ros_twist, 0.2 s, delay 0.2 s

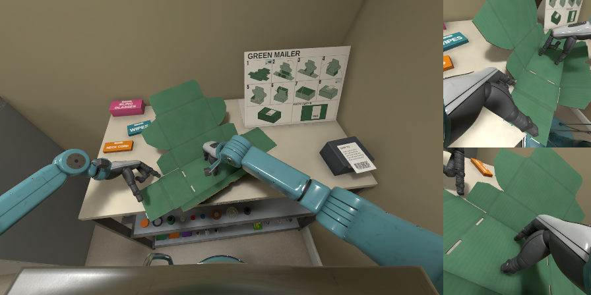R 475 45 18, -6 13 -99, 89 46 0, 43, tips 13 4 126, 15 78 129, 6 45 63. L 376 242 41, -44 -61 -66, -89 19 42, 72, tips 15 12 123, 15 -106 124, 6 -44 74. Base. Head 0 54. Camera 116 0 623, 58 0 -81, 0 -100 0

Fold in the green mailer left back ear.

right_twist: {linear: {x: 0.000, y: 0.000, z: 0.000}, angular: {x: 0.00, y: 0.00, z: 0.00}}
right_gripper: {position: 0.028}
right_thumb: {thumb_x: 0.000, thumb_y: 0.005, thumb_z: 0.000}
right_index: {index_x: 0.000, index_y: 0.000, index_z: 0.000}
right_middle: {middle_x: 0.000, middle_y: 0.000, middle_z: 0.000}
left_twist: {linear: {x: 0.079, y: -0.049, z: 0.004}, angular: {x: -0.17, y: 0.26, z: 0.27}}
left_gripper: {position: 0.071}
left_thumb: {thumb_x: 0.000, thumb_y: 0.000, thumb_z: 0.000}
left_index: {index_x: 0.000, index_y: 0.000, index_z: 0.000}
left_middle: {middle_x: 0.000, middle_y: 0.000, middle_z: 0.000}
cmd_vel: {linear: {x: 0.000, y: 0.000}, angular: {z: 0.00}}
head: {pan: 0.00, tilt: 0.00}
